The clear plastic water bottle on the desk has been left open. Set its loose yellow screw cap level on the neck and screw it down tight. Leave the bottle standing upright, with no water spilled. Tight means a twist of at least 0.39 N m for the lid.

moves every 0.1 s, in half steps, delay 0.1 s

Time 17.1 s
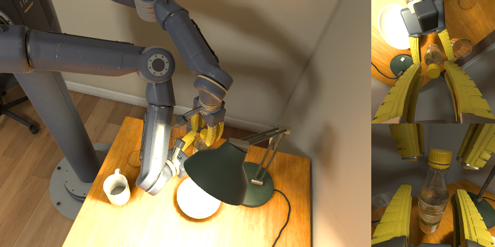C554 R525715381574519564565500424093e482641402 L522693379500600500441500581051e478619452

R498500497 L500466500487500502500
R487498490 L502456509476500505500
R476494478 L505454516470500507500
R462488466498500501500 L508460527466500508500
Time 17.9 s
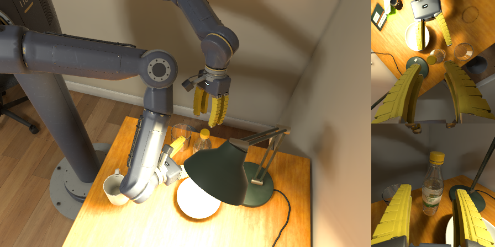C554 R512710370573527563565500424093e486632390 L524679387492591460440527575051e490622488

R461472464481498522500e507452500 L508480537463500510500e503560590
R463472468479498526500e502462523 L509480538463500508500
R464472469479500526500 L509480538465500506500
R472476473483500520500 L507482530470500507500
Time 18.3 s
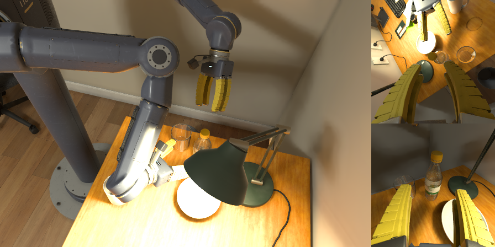C554 R504705363567547558565500424093e486624393 L526674395488578438438543566051e490634506

R481482482488500514500 L506488521478500507500
R490492490493500508500 L502494509
hold
hold
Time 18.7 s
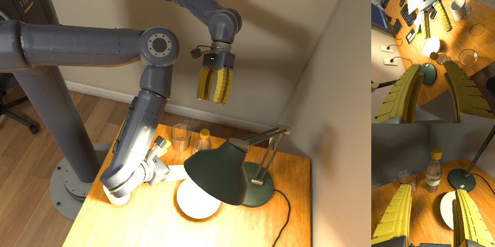C554 R501702361563555555565500424093e486623397 L526672398485571431437547562051e488638511

hold
L501500502
hold
hold
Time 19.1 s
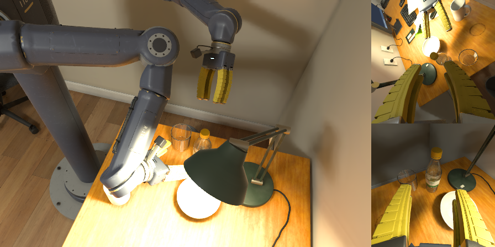C554 R501702361563554555565500424093e486623397 L527672398485571431437547562051e488638511

hold
hold
hold
hold
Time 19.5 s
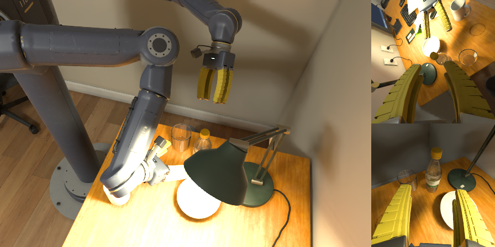C554 R501702361563554555565500424093e486623397 L527672398485571431437547562051e488638511

done
